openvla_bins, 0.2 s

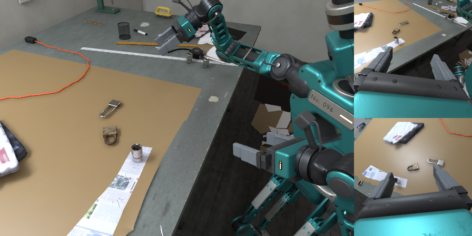R -54 -250 932, -80 56 21, -15 -53 83, 94. L 179 60 612, -50 -17 85, 86 -20 47, 94. Camera 720, 1 -79 -61

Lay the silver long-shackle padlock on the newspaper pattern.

101 134 152 129 151 129 255 128 128 128 128 128 128 255
